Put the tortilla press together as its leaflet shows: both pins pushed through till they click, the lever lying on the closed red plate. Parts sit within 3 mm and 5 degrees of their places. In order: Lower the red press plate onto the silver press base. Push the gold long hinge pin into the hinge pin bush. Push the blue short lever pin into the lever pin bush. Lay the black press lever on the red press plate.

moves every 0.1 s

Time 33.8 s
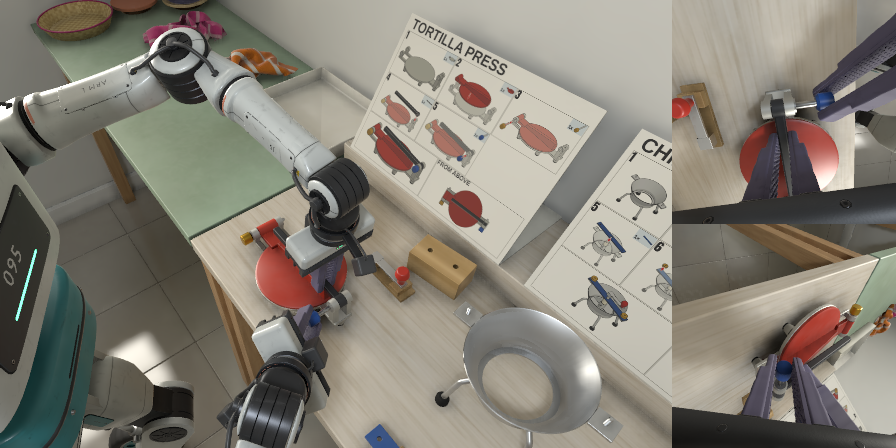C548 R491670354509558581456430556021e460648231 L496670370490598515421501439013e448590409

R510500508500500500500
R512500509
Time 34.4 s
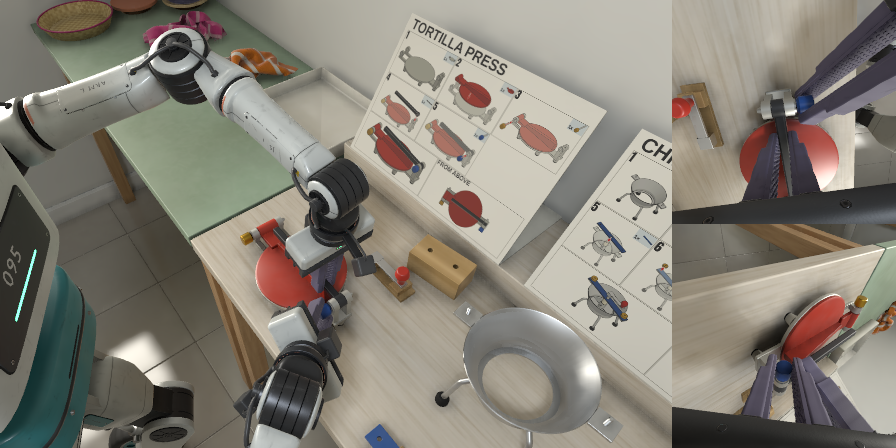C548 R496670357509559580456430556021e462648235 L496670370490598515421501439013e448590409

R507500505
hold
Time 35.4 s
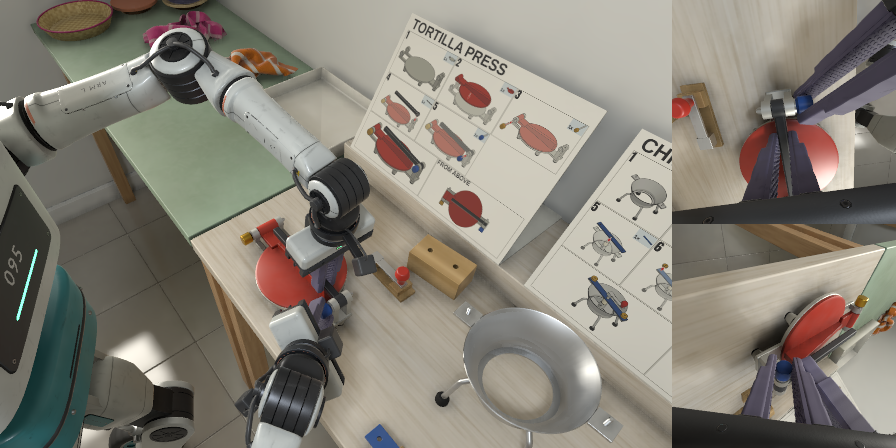C548 R496670357509559580456430556021e463648235 L496670370490598515421501439013e448590409

R500500500500500500514 L500502500500500500519
R500500500500500500511 L500500500
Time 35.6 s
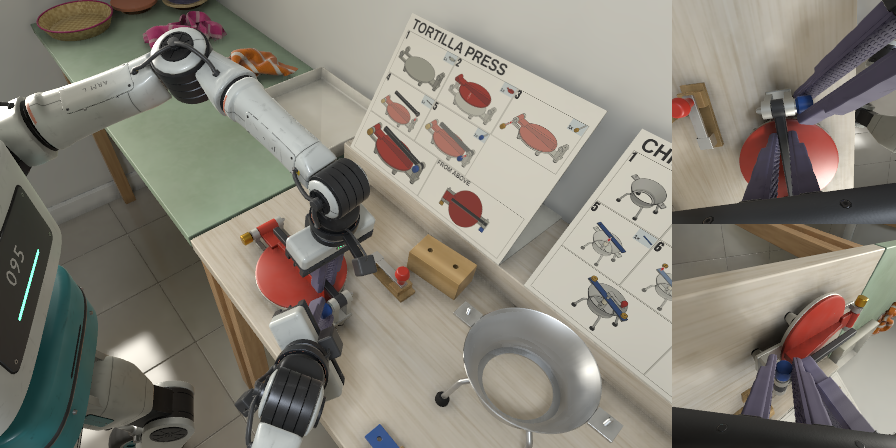C548 R496670357509559580456430556021e462648235 L496670370490598515421501439013e448590409

hold
hold
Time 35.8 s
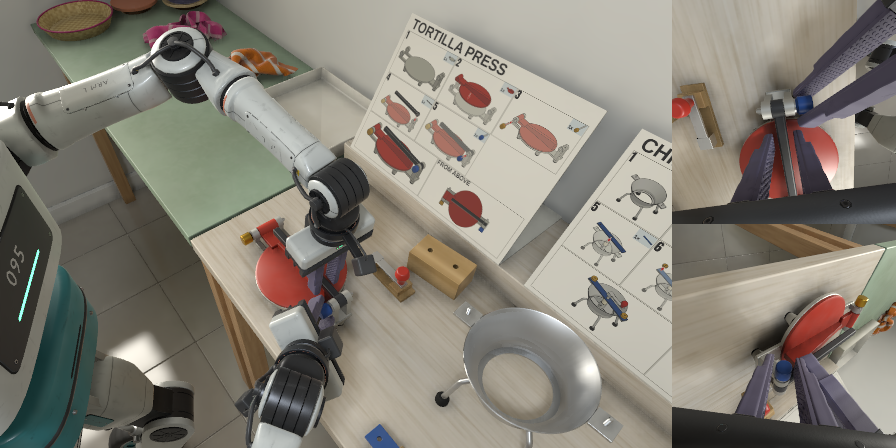C548 R496670357509559580456430556032e463648235 L496670369490598515421501439032e448589409

hold
hold
R500500498 L500498500
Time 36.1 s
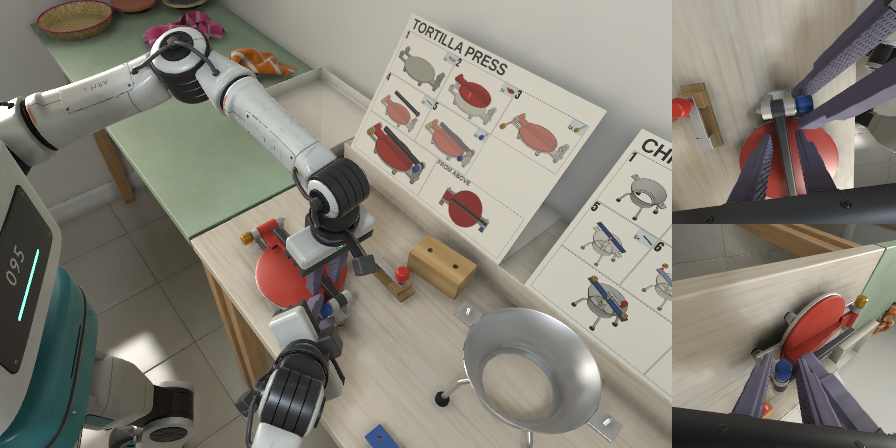C548 R496670357509559580456430556032e462648235 L496669370490598515421501439032e448589409

R497493488 L500485501
R493482477500500500536 L500470502500500500535
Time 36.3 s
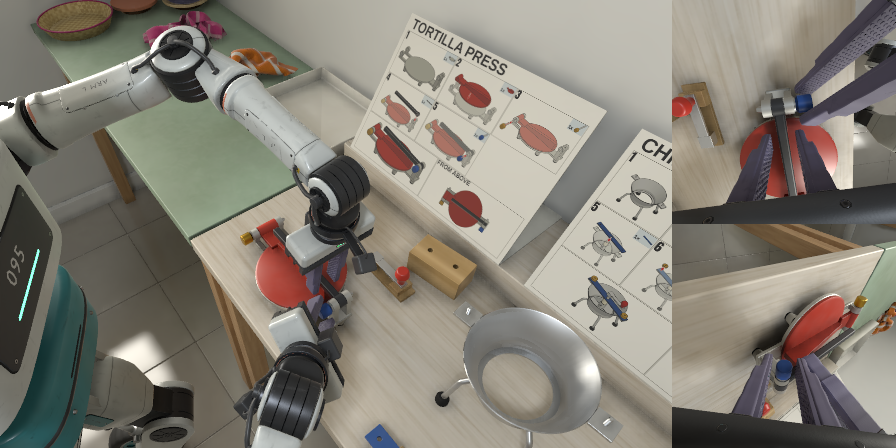C548 R496670356509559580456430556032e462647233 L496669370490598515421501439032e448588409

R492470469 L499456507
R493462467500500500540 L498449512500500500540
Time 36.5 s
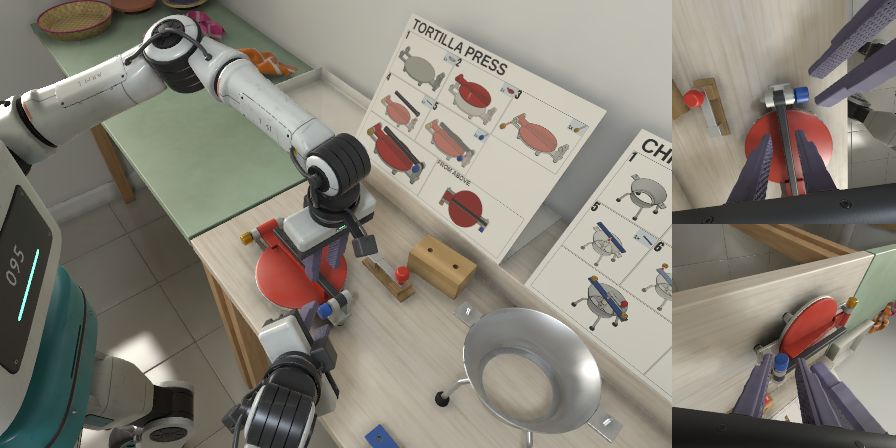C548 R494663348509559580456430556032e460643227 L496658371490598515421501439032e446584410

R496463472500500500540 L497454513500500500540
R498470480500499501540 L497465511500500501540
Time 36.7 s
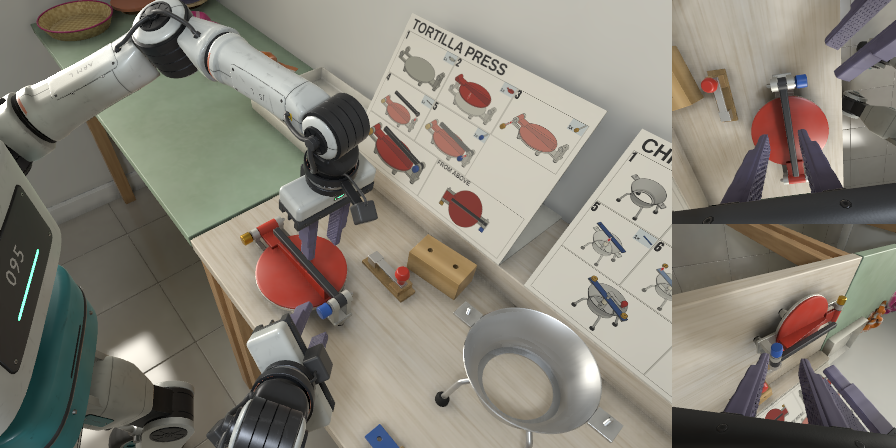C548 R493654342510559580456430556052e459639222 L495647374490599514421501439050e444579412

R499483490500499501538 L498482507500500501540e495489501
R501494497 L500495503
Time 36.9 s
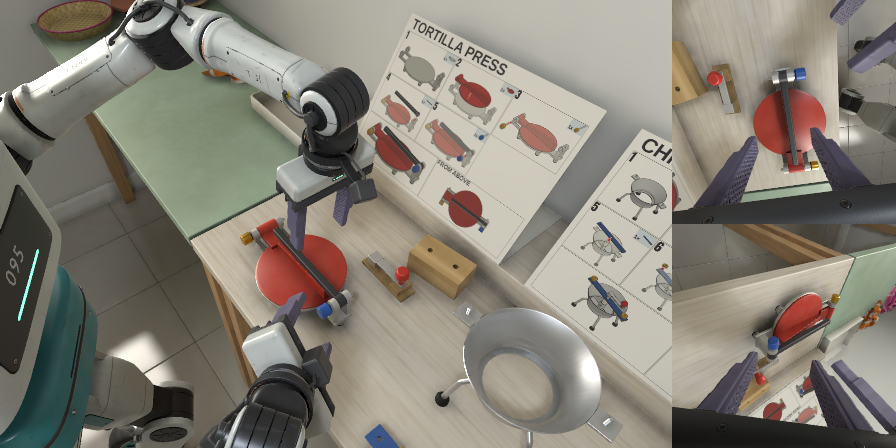C548 R493650339509559580456430556072e459637220 L495642375490598514421501439072e442577412

hold
hold
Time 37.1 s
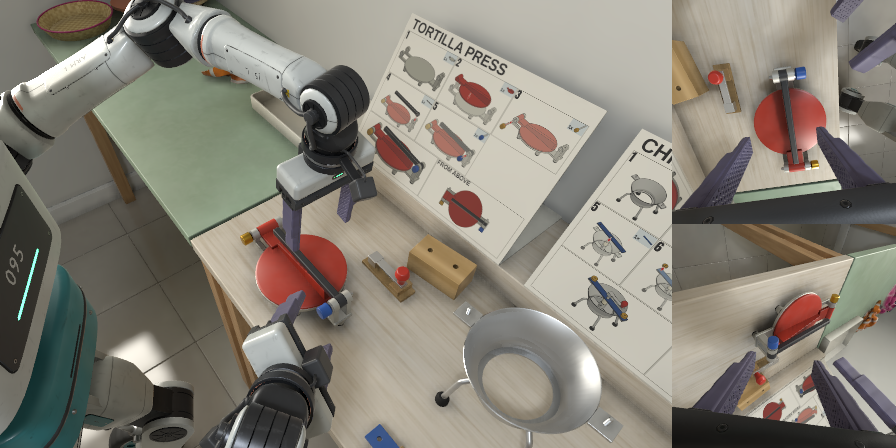C548 R493650339509559580456430556077e459637220 L495642376490598514421501439088e442577412

hold
hold
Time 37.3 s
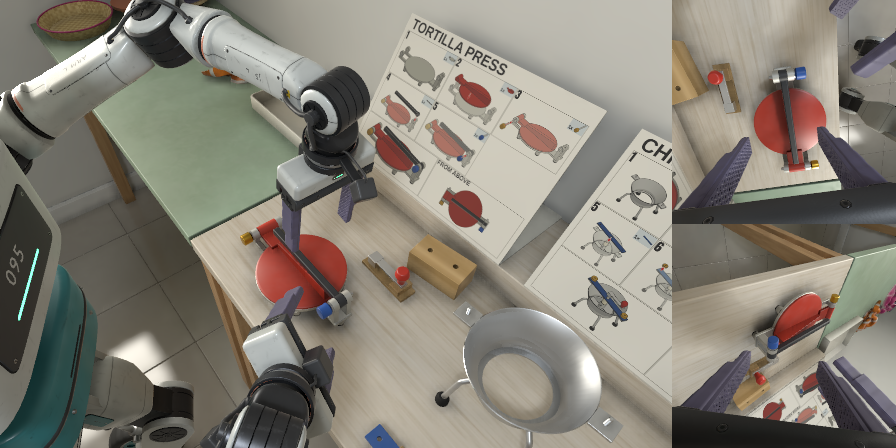C548 R493650339509559580456430556090e459637220 L495642376490598514421501439090e442577412

hold
hold
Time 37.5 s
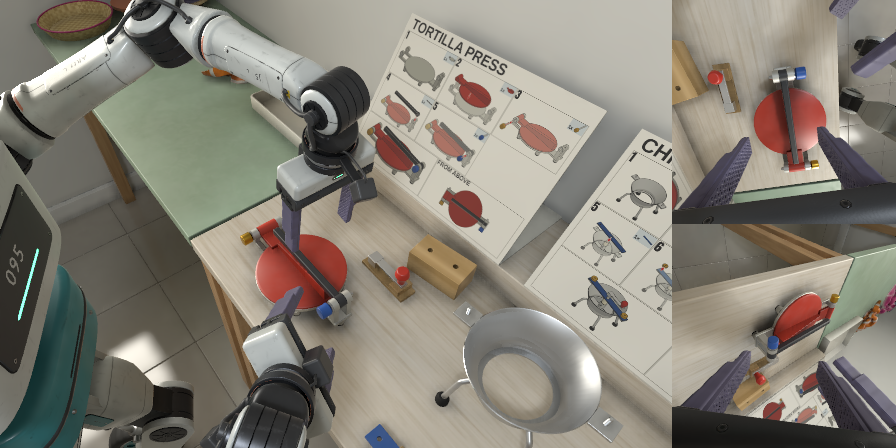C548 R493650339509559580456430556090e459637220 L495642376490598514421501439090e442577412

hold
hold
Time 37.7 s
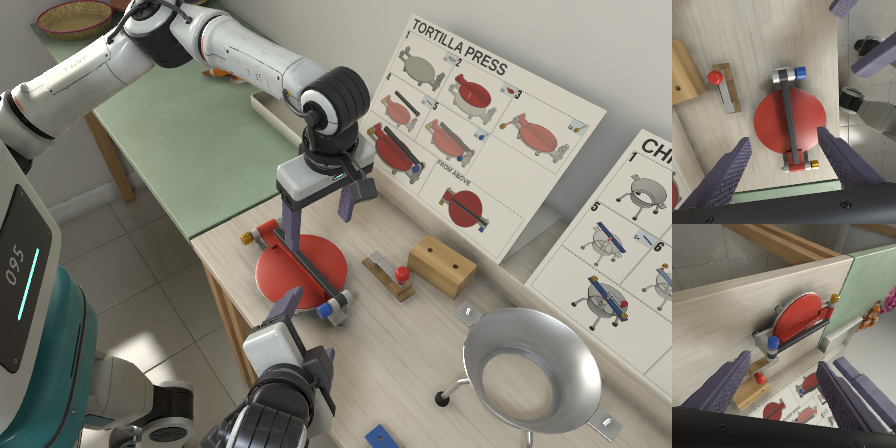C548 R493650339509559580456430556090e459637220 L495642376490598514421501439090e442577412

hold
hold
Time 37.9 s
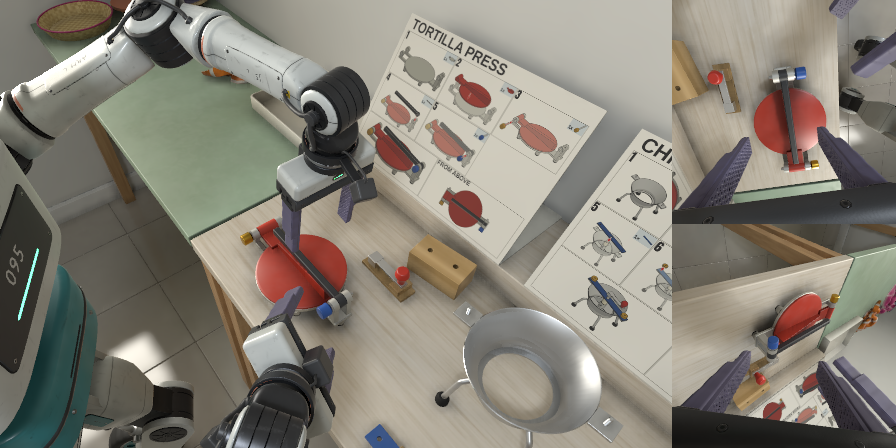C548 R493650339509559580456430556090e459637220 L495642376490598514421501439090e442577412

done
